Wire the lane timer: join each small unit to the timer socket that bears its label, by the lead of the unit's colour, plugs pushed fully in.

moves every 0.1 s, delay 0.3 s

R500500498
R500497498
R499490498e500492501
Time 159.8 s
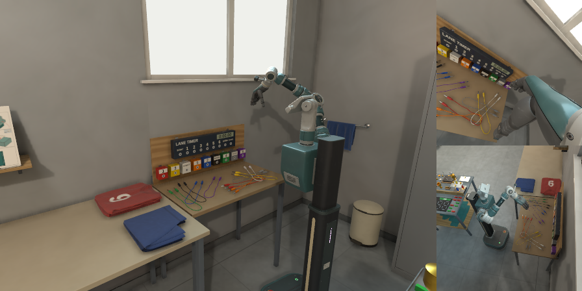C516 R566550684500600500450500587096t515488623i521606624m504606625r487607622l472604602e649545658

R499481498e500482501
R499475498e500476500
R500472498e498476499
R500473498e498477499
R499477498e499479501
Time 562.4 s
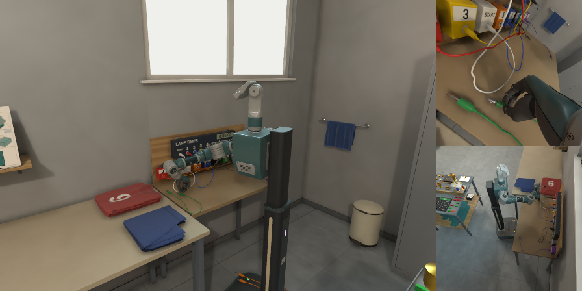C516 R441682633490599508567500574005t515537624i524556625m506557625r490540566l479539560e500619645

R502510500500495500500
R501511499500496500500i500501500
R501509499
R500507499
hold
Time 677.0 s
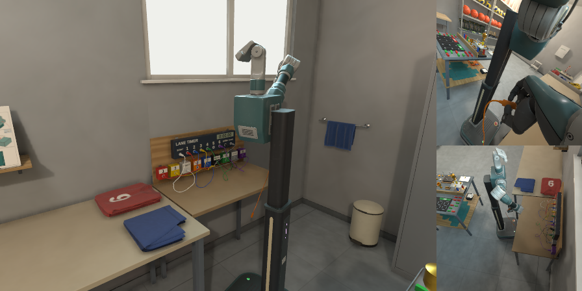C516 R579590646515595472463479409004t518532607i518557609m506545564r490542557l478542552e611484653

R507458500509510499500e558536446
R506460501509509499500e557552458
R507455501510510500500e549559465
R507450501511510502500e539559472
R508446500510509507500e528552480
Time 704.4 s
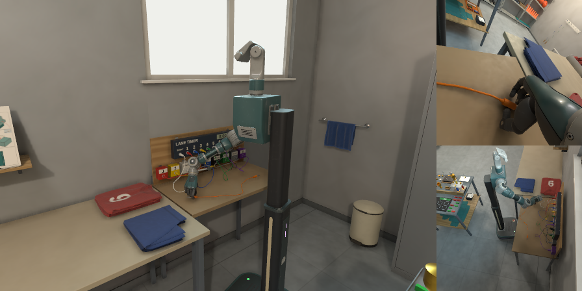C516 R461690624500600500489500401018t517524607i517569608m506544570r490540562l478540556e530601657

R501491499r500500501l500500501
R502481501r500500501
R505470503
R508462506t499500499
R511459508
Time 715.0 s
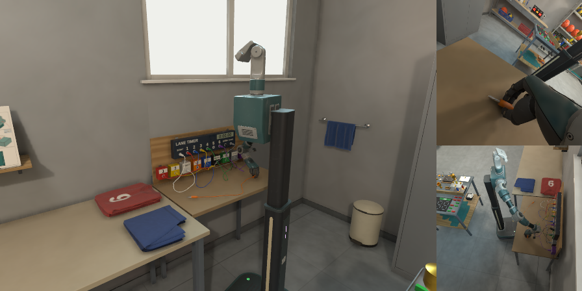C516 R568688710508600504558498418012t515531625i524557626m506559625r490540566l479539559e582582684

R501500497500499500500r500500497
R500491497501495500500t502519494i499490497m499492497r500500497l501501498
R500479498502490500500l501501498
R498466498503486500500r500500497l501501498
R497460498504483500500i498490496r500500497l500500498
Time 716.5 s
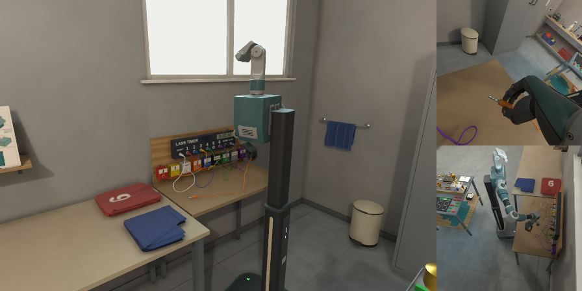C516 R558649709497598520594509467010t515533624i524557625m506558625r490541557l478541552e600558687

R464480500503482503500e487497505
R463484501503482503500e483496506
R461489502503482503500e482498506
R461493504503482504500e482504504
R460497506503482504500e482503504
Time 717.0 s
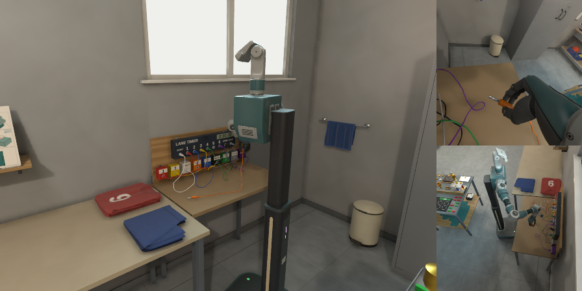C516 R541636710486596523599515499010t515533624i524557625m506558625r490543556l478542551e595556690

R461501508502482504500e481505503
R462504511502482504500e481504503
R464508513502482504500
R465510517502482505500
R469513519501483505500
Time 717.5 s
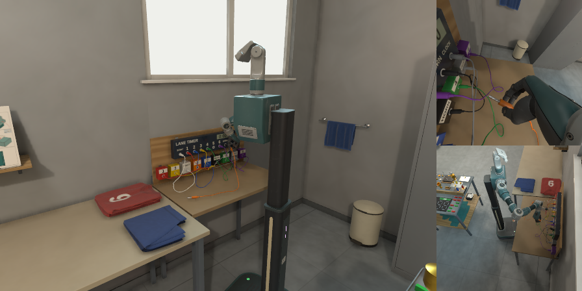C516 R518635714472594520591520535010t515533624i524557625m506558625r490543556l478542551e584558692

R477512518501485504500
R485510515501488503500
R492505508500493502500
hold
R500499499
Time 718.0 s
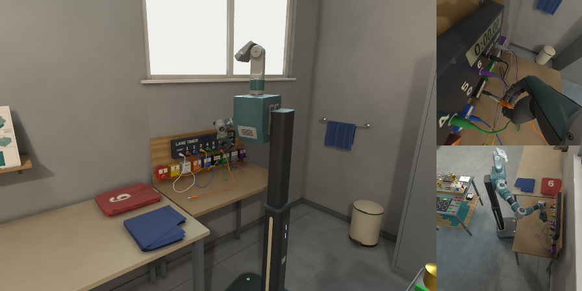C516 R503640722461591513578525558010t515533624i524557625m506558625r490543556l478542551e578561692

hold
hold
R496498506498500498500
R492496512495500496500
R490495514493500495500
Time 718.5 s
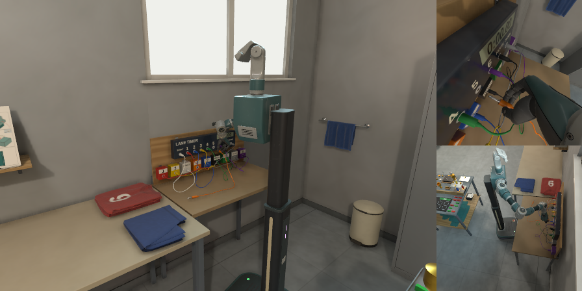C516 R502641724460591511575526561010t515533624i524557625m506558625r490543556l478542551e578561692

R491495511493500495500
R494496508495500497500
R496497504
R498498502
R498498502
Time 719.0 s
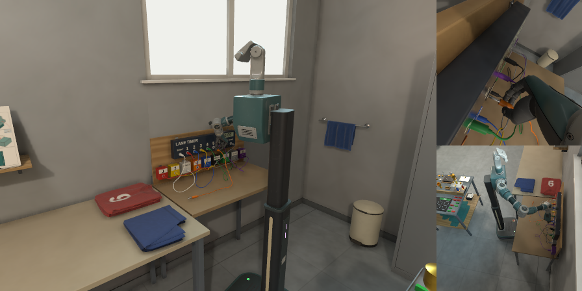C516 R498640730466594501577526558010t515533624i524557625m506558625r490543556l478542551e570561692

R498499501
hold
hold
hold
R501496499501500500500
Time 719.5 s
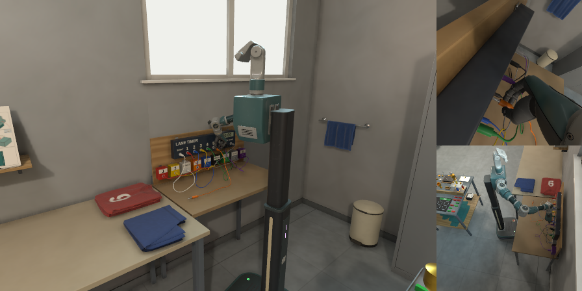C516 R497639732466594501577527558010t515533624i524557625m506558625r490543556l478542551e568561692

R501494499502501501500
R499494500
R498496501502501501500
R497498502502500501500
R498498502502500501500
R498498501
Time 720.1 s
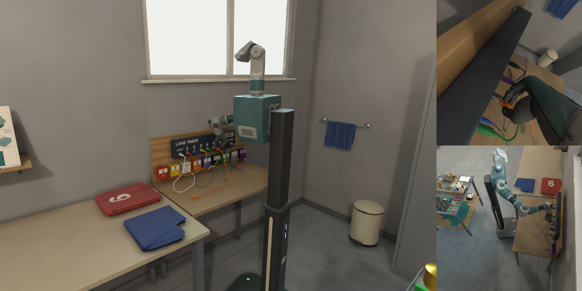C516 R497638732466594503577526558009t515533624i524557625m506558625r490543556l478542551e569560692

hold
hold
hold
R500499498
R500499497501500501500
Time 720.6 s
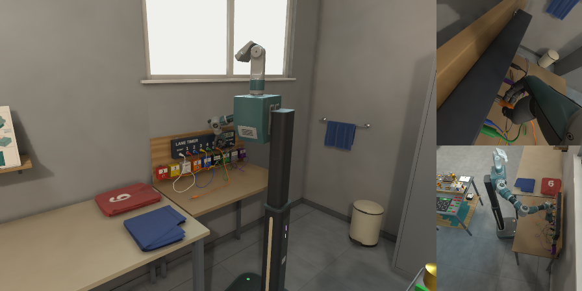C516 R496638733465594505577526558009t515533624i524557625m506558624r490543556l478542551e568560692

R499498498
R499498499i497489496
hold
R499499500
R499500500
R499501499
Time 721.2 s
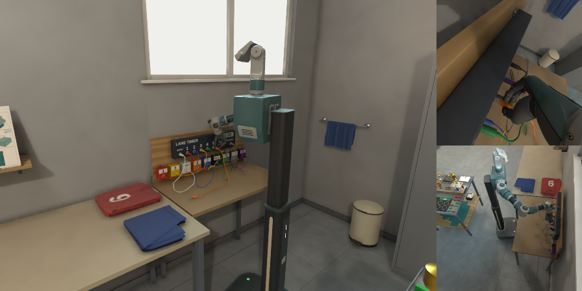C516 R496638733464593505577526558009t515533624i523557625m506558624r490543556l478542551e569560692

R499501499
R499501499
R499500499
R499499499
hold
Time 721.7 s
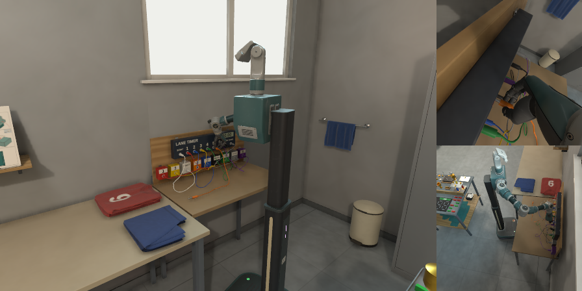C516 R496638733464593505577526558009t514533624i523557625m506558625r490543556l478542551e568561692

hold
R500499499t502509497i500495498m500496499
R501500498t501500500i500499500m500499500
R501500497501501501500t500499500i500501500m500501500
R501500496502503501500t500499500i499502500m500502500
R503500492503507502500t500498500i499502500m500502500
R506500489505511502500t500498500i500503500m500503500
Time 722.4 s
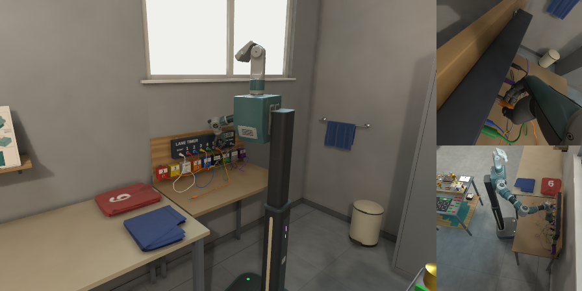C516 R496638733464593506577526558011t514532624i523558626m506558625r490543556l478542551e569561692

R508500487506515503500t500498500i500503500
R508500486507516504500t500499500i500503500r500500501l500500501
R507500488507515504500i501503500m500501500r500498504l501498503
R505500491506513503500m500501500r500499503l501497504
R502500495503508502500t501500500r500498507l500499503
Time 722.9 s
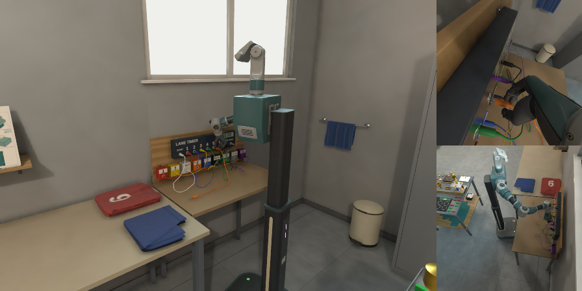C516 R498638730462590519585526546018t514529624i522562626m506562625r490543556l478542551e570562692

R500500497501503501500r500499505l500500502
Rm501501500r500500504l500500502
Rr500500502
Rr500500502l500500502
hold
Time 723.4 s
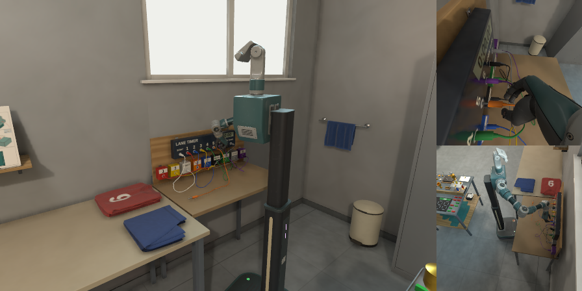C516 R500639728462587531590527534020t515529624i523564626m506563625r490540563l478540555e570563692

R500499498t500504500i500494499m500495500r500500502l501499503
R500498497500500499500
Rt500504500i500494500
Rt500504500i500496500m500495500
Rt500504500i500496500m500495500
Rt500504500i500495500m500495500
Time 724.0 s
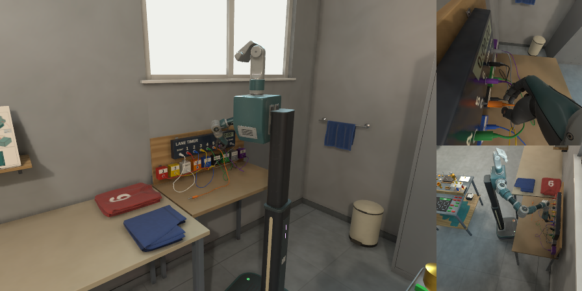C516 R500638727463588531590526534011t515533624i524559625m507560625r490540566l479539559e570563692

R500499499t500504500i500496500m500495500
R499499500t500499500i500495500m500495500
R498499501t500499500i500495500m500494500
R497499502i500495499m499493499
R496499503t500503500i500499500m499498499
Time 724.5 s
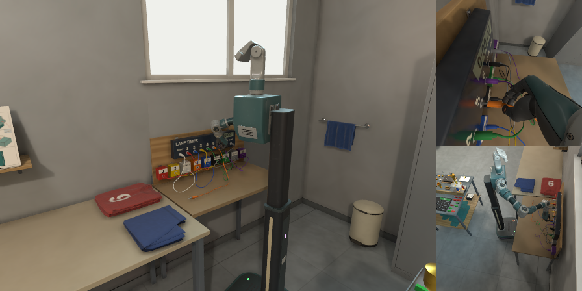C516 R500638727463588531590526534002t515536625i524553626m507554626r490540566l479539559e570563692

R493499505t501510497i499496498m499496497r500500498l500500499
R491499506m500496497l500501498
R490499506500500500500t502509497r500500497
R490498507
R489498508
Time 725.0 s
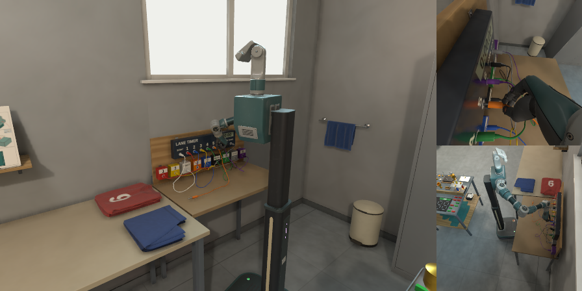C516 R499638729464588531591526534000t514536624i524551625m506552625r490540565l478539558e568563692

R489499508l501500499
R490499507
hold
R491499505
hold
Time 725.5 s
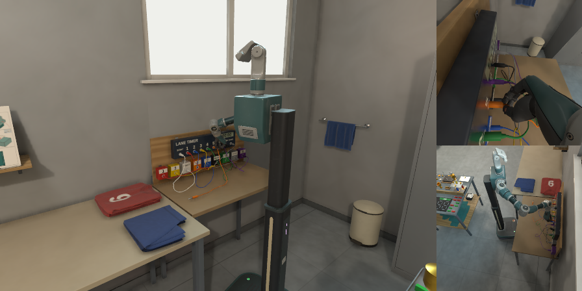C516 R497638731464588530591525533000t514537624i524551625m507552625r490540563l479540557e565564691

hold
R490499506
R490499507
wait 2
R496499502t502506499i499497499m499497499
R501499498t502499500i500505500m500505500r500500501l500500501
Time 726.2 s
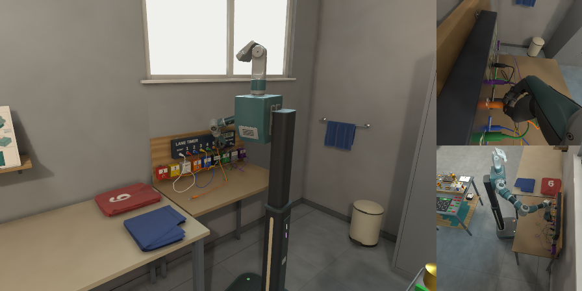C516 R497638731465589530591525533000t513537624i524551625m507551625r490540563l479540557e565564691

R501499497t501491500i501511500m500514500r500500502l500500502
Rt501489500i501517501m500516500
R501497498t501489500i500516500m500513500r500500502l500500502
R503495496t500494500i499508499m500506500
R505492495t500498500i499502499m500501500e505494501
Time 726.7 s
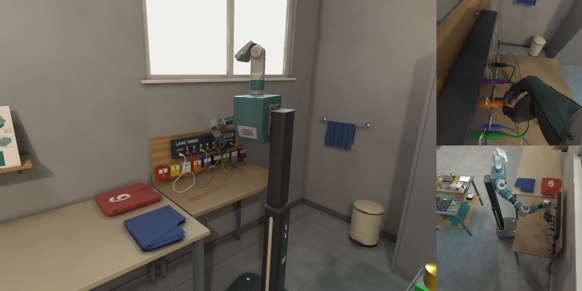C516 R496638731463588530590526534017t515531624i525561626m507563625r490540565l479540558e566563692

R505489494e505492502
R506486494
R507484492
R509485488499495498500
R511489482498490496500
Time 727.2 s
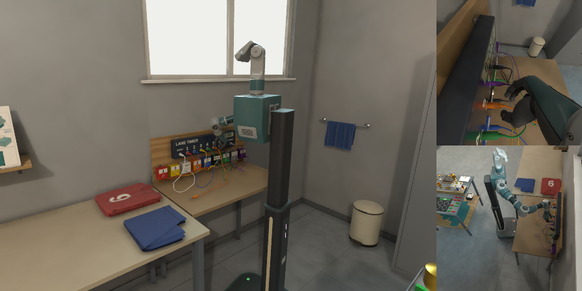C516 R499634729463588531590526534029t515525624i524569625m507568625r490540566l479540559e570560692

R512492472498485496500
R511494463499482496500
R506499457499481496500
R500504456499481496500
R494509457499480496500
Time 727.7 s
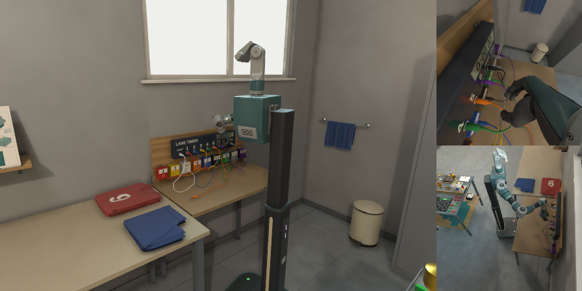C516 R505629716463591520582521553029t515525624i524569625m507568625r490540566l479540559e579557692

R491511458499480496500
R488513459499481496500
R487514460500481496500
R485516460500480496500
R484516461500480497500e479507499
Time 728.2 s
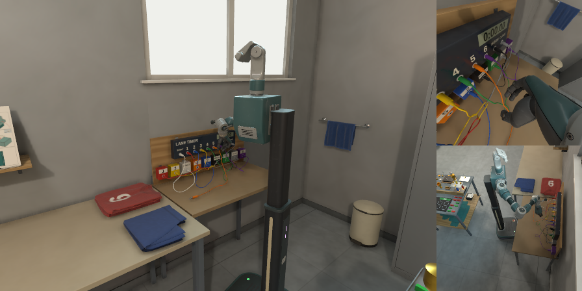C516 R502633696465593508563518576029t515525624i524569625m507568625r490540566l479540559e578559692

R483517462501481497500
R482517463501481497500
R482518463501480496500
R482519464502480496500
R482520464502481497500
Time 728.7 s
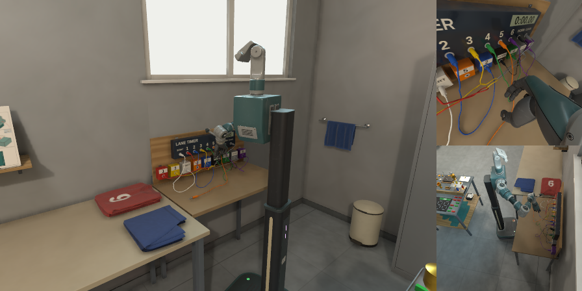C516 R494642676470595497533513593029t515525624i524569625m507568625r490540566l479540559e566564691

R482520464502481497500
R482520464502481497500
R481521465502480497500
R482522464503480497500
R483523465503481498500
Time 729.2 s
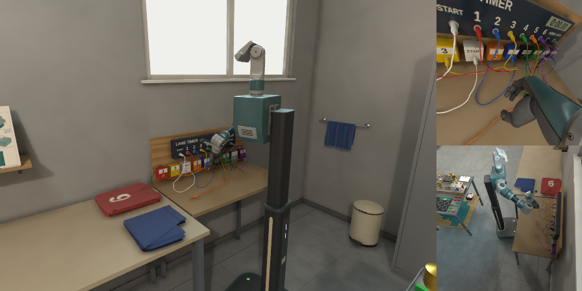C516 R485653658479597492500508600029t515525624i524569625m507568625r490540566l479540559e550572687

R483523465503481498500
R484525466503481498500
R485526466504480498500
R486526467503481499500
R489523473503483499500
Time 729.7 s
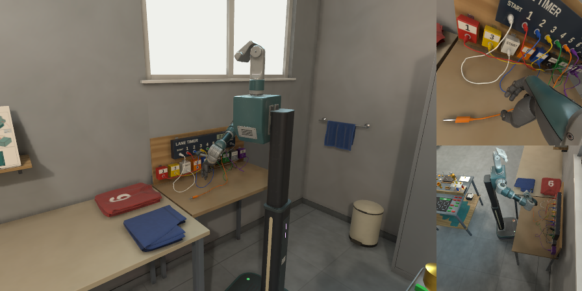C516 R476665640486599491466504594029t515525624i524569625m507568625r490540566l479540559e536579678

R493518480503487500500e484504487
R497510489502492500500
hold
hold
hold
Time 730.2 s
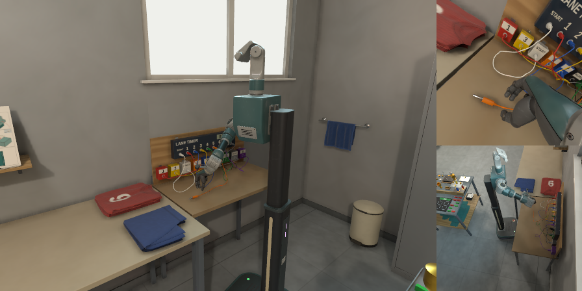C516 R471676628490599493442500581029t515525624i524569625m507568625r490540566l479540559e527584670

hold
R492505495499499500500t500501500i500498500m500499500
R485512492499498500500t500505499i500499500m500498499
R482517491500497500500t500501500m500499500
R484518492500496500500t500505499i500499500m500498499
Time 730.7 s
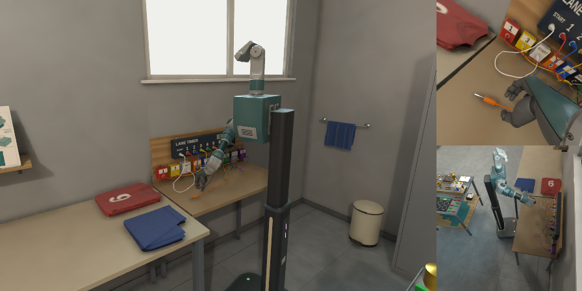C516 R470677628490599493441500581028t515525624i524568625m507568625r490540566l479540559e526584669

R489517495500496501500t501510498i499496499m500495499r500500497l500500498e489504488
R495516497500497501500t500498500i500500501m500501500r500499500l500499500e489500491
R498512498500498500500t500495501i500501501m500502501r500500501e492499493
R500508499e496500496
Rt500497501
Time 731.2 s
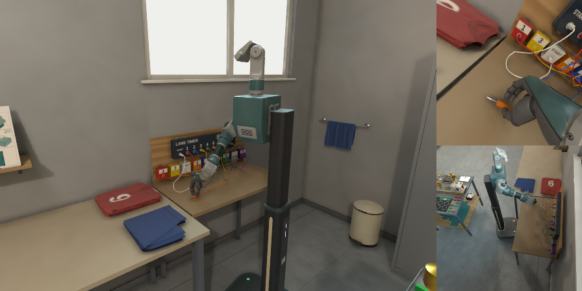C516 R463686625490599491436500577017t515533623i523565625m506564624r490540564l478539558e521587663

hold
R501502499500500500500
Rm500502501
Rm500503502
hold
Rt500503500i500496500m500500502
R502501498501499500500t500505500i500493500m500497501e496497498
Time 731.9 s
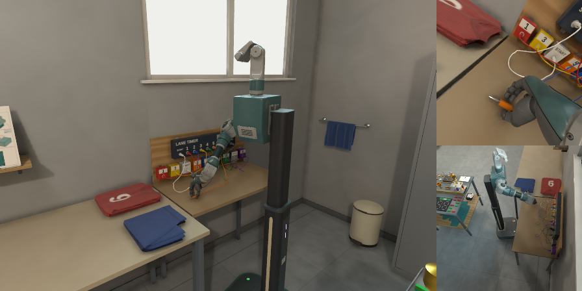C516 R463687625490599492436500577026t515526624i524567626m506566624r490540566l478539559e520587661

R502501498501499501500t500505500m500497501e492494497
R502502498501499501500t500505500i500493499m500496500e491494496
R502502498501499501500t500505500i500493499m500496500e493496496
Rt500505500i500494500m500496501e496498497
R501502499t500499500i499500500m500496501
Rt500505499i499498499m500499500r500500499
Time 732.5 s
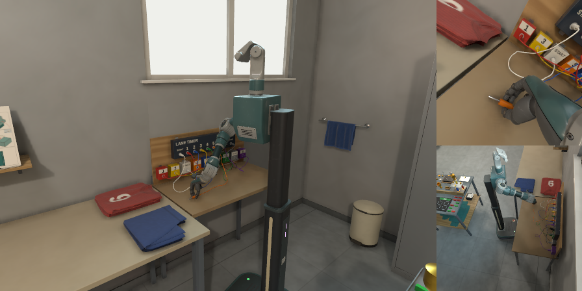C516 R463687625489599493434498575013t515532625i524559626m506562625r490540566l478539559e516584660

Rt501514496i499494498m500497498r500500497l501501498
Rt502521492i499491496m499495496
Rt502521492i498490496m499493496r500500497l501501497
Rt502520493i498488496m499491497r500500497
Rm500491497r500500497l501500498
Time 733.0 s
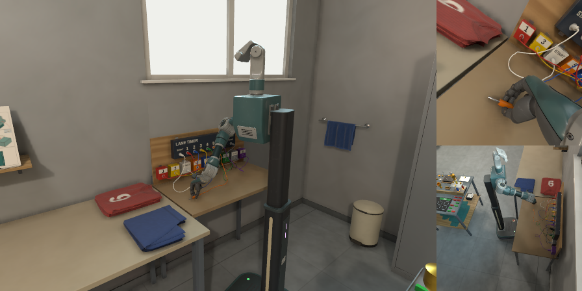C516 R463687625489599494434497575010t515534624i524558626m506560625r490540564l479539558e516584660

R502500499r500500497l500500498
R502490499499503500500e506500506
R503478501499507501500r500500497l500500498e511498513
R506469506498511501500e513492518
R509467510496514500500r500501497l500501498e507483518
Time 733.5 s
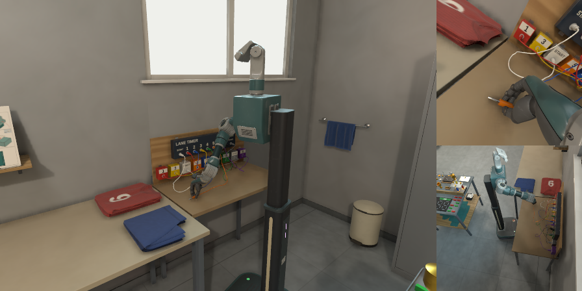C516 R463686625489599493435498576009t515534624i525557626m507560625r490540560l479540555e517584661

R511473514495517499500e507482517
R512480515494518498500e510487515
R513486516494518498500r500501499l500501499
R514487517493518499500
R515488518493518499500
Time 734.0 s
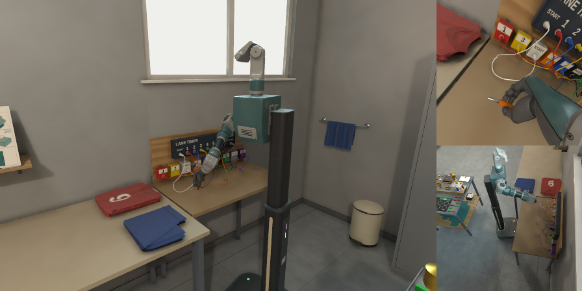C516 R468671632487598488460506592009t515534624i525557626m507560625r490541557l478541552e522578670

R514488518493518500500t503520493i497489495r499501499
R514488517493518500500
R514489518494518500500
R514489518494517501500
R513490519494517502500
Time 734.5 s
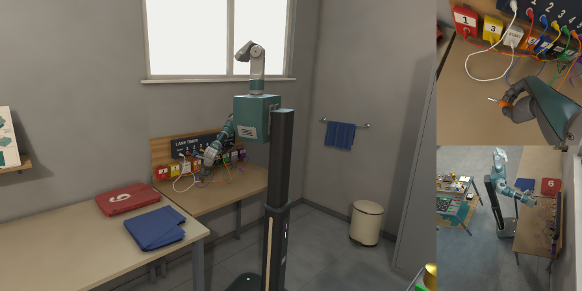C516 R475666640483597481488517598009t515534624i524557626m507560625r490542556l478542551e532575678

R513491520493518502500
R512492520494518502500
R511493521494518502500
R509494521494518503500
R508494522494518503500
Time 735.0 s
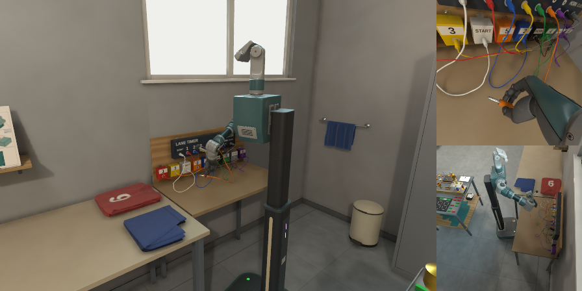C516 R481661651473594477519529594009t515534624i524557625m507560625r490542556l478542551e544572685

R507495522495518503500
R506497523495518504500
R505498522495518505500
R505498523496518505500
R503498523496518505500
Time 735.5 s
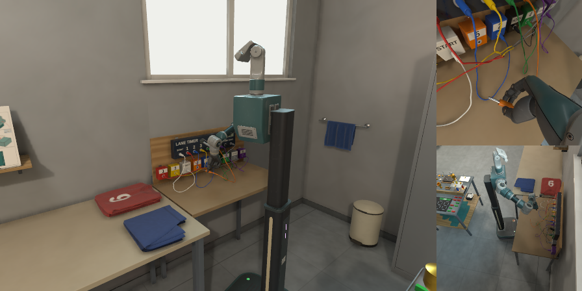C516 R485658664459589478548541578009t515534624i524557625m507560625r490542556l478542551e556570688

R501498525497517505500
R499498529498517504500
R493499535500516503500
R487501540501514502500
R479504540502509502500t504520493i497488496m499491496r500501500
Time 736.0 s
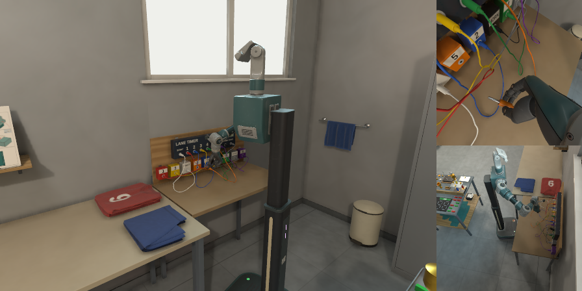C516 R485657677447584487564550559009t515534624i524557625m507560625r490542556l478542551e564569690

R476510537503505502500
R479524528
R485535518502501501500
R492535508502501501500t502521492
R497528502502501501500
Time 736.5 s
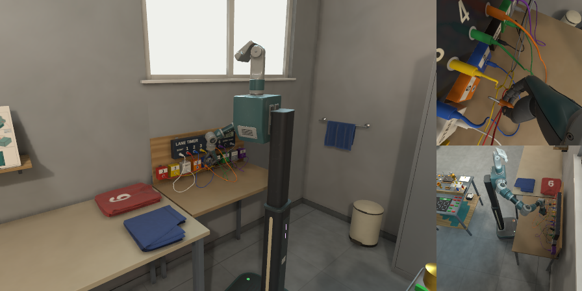C516 R474662697443582497570551550009t516534624i524557626m506560625r490543556l478542551e556573688

R500516499
hold
hold
hold
hold
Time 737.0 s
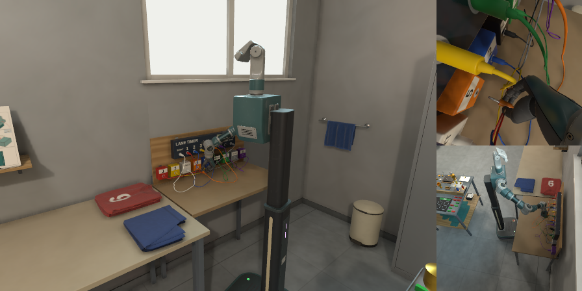C516 R472674700442581499570551550009t515534624i524557626m506559625r490543556l478542551e551579684

R496499504
R491499508499501499500
R489498510498502499500
R491498508
R494498506499501500500
R496499504
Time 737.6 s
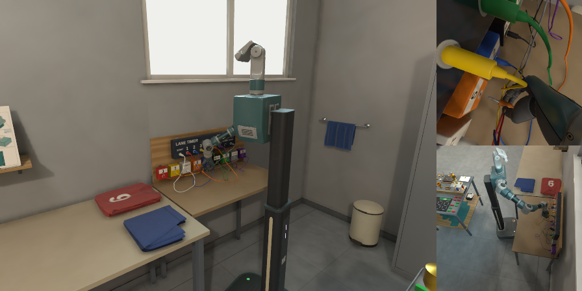C516 R469674703443582499571550549009t515534624i524557626m506560625r490543556l478542551e548579683

R497499504500500500500
R497499503
hold
hold
hold
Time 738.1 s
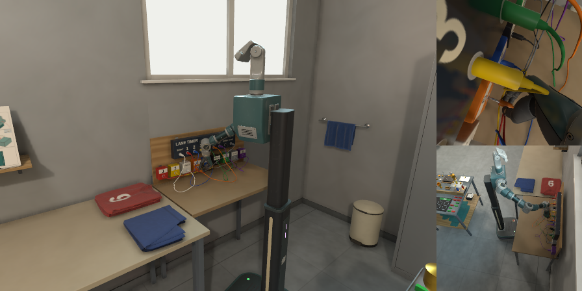C516 R467673706443582498572551548009t515534624i524557626m506560625r490543556l478542551e546580682

R501496501501501501500
R502493502502501501500
R501493503503502502500
R499495503504502502500
R498497503503502502500
R497498502502502501500
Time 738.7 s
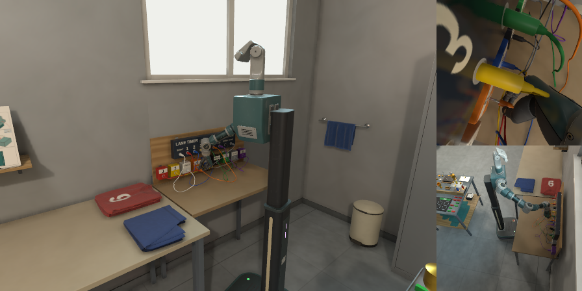C516 R467672707442582500572551548009t515534624i524557626m506559624r490543556l478542551e547579683

R498498502502501501500
R498498501
hold
hold
R500499500t503519493i498491496m500493497
